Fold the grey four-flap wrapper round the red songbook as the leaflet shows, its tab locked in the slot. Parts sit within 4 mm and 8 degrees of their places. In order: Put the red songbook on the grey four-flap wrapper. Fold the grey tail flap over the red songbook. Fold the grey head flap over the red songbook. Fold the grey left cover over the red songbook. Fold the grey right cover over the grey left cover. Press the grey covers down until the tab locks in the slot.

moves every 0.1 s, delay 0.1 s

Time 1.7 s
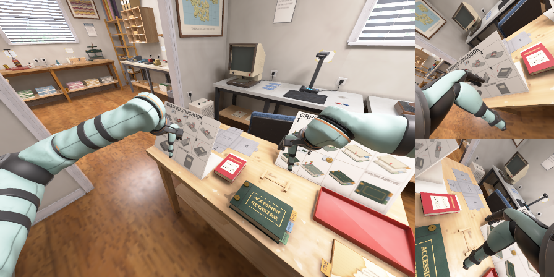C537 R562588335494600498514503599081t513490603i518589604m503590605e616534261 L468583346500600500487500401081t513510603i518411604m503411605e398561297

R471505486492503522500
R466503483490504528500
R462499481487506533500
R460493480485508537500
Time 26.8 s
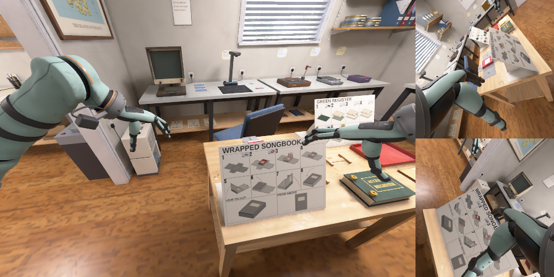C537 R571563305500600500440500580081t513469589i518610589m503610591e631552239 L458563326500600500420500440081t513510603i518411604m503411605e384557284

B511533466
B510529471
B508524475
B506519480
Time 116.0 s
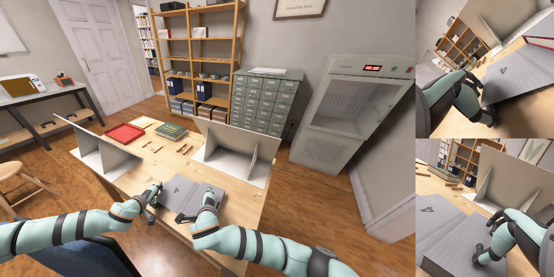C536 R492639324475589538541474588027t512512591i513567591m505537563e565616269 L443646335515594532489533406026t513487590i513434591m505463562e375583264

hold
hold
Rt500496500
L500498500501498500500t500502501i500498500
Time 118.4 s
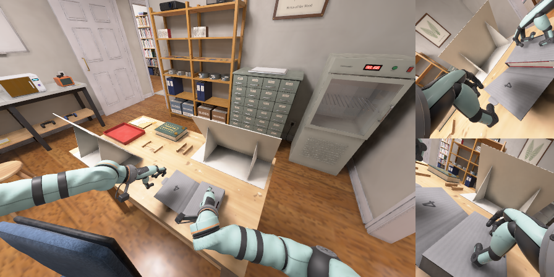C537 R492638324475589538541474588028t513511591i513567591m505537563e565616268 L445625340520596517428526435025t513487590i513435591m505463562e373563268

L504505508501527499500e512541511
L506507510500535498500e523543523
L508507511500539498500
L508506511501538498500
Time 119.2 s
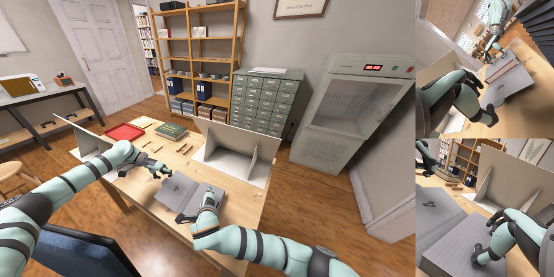C537 R492639324475589537541474588029t513511591i513567591m505537563e565616268 L449630347531595496406531513025t513487590i513435591m505463562e392585287

hold
hold
L501515500500501499500e512516501
L502530501500502498500e520525502
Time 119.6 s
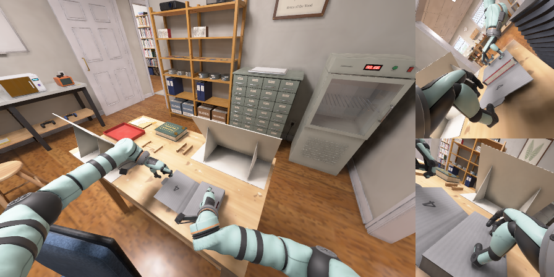C537 R492638324475589538541474588028t513511591i513567591m505537563e565616268 L449630348530595495406531516025t513487590i513435591m505463562e394586288

L503530500
L504524498500500501500
L506516497501500504500
Rt500497498 L506510496502500509500
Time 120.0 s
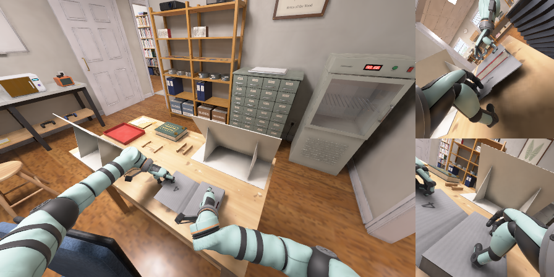C537 R492638324475589538541474588029t513511591i513567591m505537563e565616268 L450643348532595494407532518025t513487590i513435591m505463562e401594288

L505506497503500516500
L504504498504500521500
L504504498504500519500
L504504498503500513500t501500500i500499501
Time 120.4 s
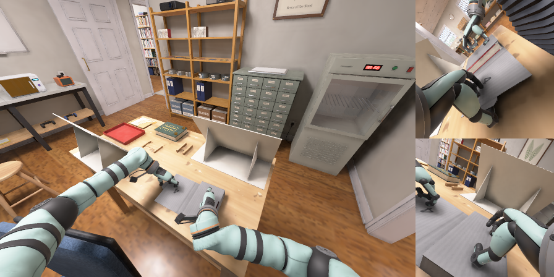C537 R492639324475589538541474588028t513511590i513567591m505537563e565616268 L451647347510599498402510519025t513487590i513435591m505463562e400592289

Rt501496499 L505501497502500509500
L506499496501500506500
L507499496t500499500i499497502
L508500496500500499500i499496502
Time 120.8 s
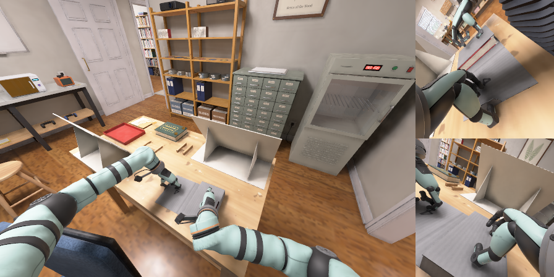C537 R492639324475589538541474588028t513512590i513567591m505537563e565616268 L453648347495600501402495519025t513488591i514437590m505463562e400590290

L507501496499500496500t500498499i499495502
Rt502496499 L504502497499500494500
L502502498499500495500t500499499
L502501498i499497501
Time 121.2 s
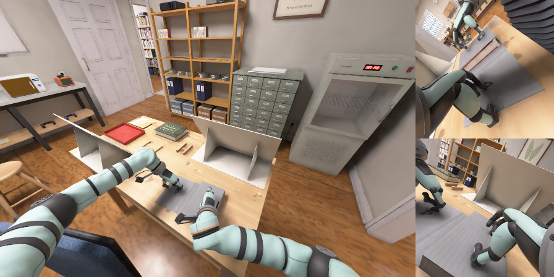C537 R492639324475589538541474588028t514511590i513567591m505537563e565616268 L455648346499600501402499519026t513487590i513434591m505463562e400592290

L502496499500500504500t501499500
L500490500501499508500t501500500i500499500
R499503499 L498488503501497503500t500498500i500504498m500500499
L496488507500495495500t500493499i501511497m500500498
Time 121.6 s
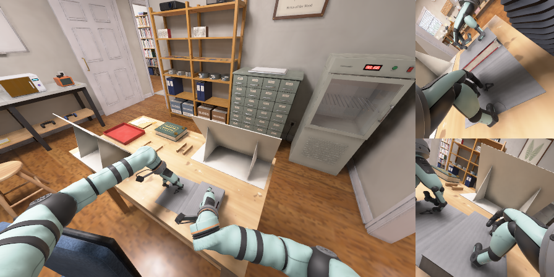C537 R492639324475589538540474588029t514511590i513567591m505537563e565616268 L455646345494600501402494518026t513486590i513432592m505463562e399590290

L493486513499492489500t501486497i503516494m500500497
L492485517498489486500t500502501i500499501m500500501
L496492519499487486500
L500500520500487487500
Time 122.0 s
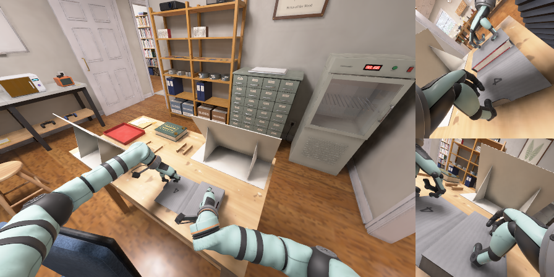C537 R492639324475589538540474588029t514511590i513567591m505537563e565616268 L453640351508600500401508506011t514478589i515444588m505463560e398590289

L503504516500490490500
L503505510501493493500t500502500
L502503504501496497500
Rt501497499 L501501501501498499500
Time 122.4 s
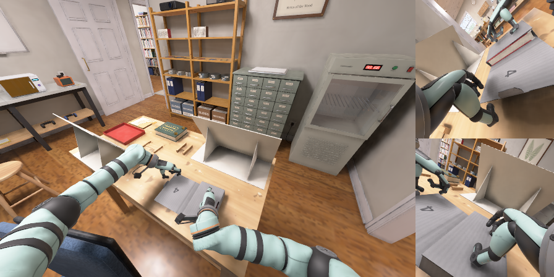C537 R492639324475589538540474588029t514511590i513567591m505537563e565616268 L454642358524597502403524491025t513486591i513435592m505463562e401594289

hold
hold
hold
L502506497500499497500
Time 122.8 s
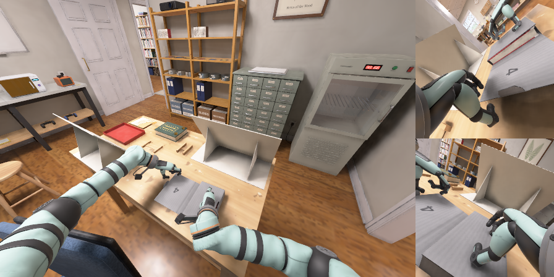C537 R492639324475589538540474588028t514511590i513567591m505537563e565616268 L454642359525597503404525490025t513487591i513435592m505463562e401594289

L504512495500499494500
L509507493501499495500
L515498491
L516478492500500503500
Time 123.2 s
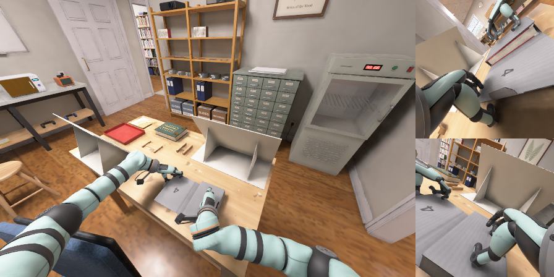C537 R492639324475589538540474588028t514511590i513567591m505537563e565616268 L457646356530595504406531488025t513487591i513435592m505463562e402598287

L515461493499501507500e489475508
R501503498 L519455490499505509500
R504503497 L526456485499510509500
L532462482499513507500
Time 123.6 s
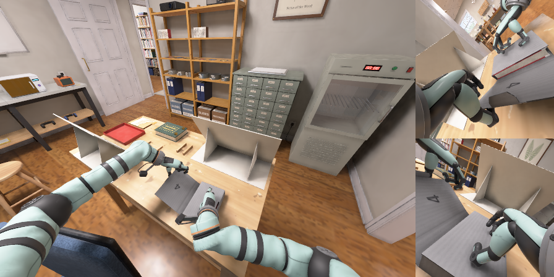C537 R492639324475589538541474588028t515512590i513567591m505537563e566616268 L465630353520598502402520493025t513487591i513435592m505463562e398590289

R502502498 L536467480499514505500
R501499498t498497499 L539473478500514503500
R501497497t497497499 L541480477500512500500
R504497495501500505500t497497499 L543488477499507498500
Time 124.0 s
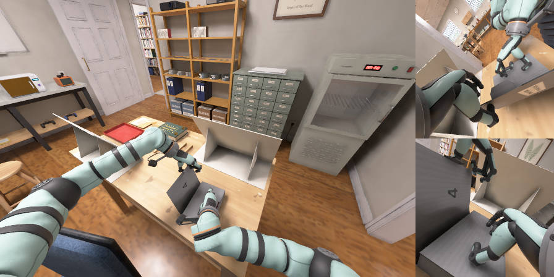C537 R493639323475589538541474588029t516510591i513567591m505537563e566616267 L481618344513599499402514513025t513487591i513435592m505463562e403582296

R508498491501500511500t497498499 L543494478499503496500
R514499486502503514500 L541502479499501494500
R519500481503505514500e525508482 L537509481499500493500
R522500480502505511500t499500499e526506482 L531516484499500493500
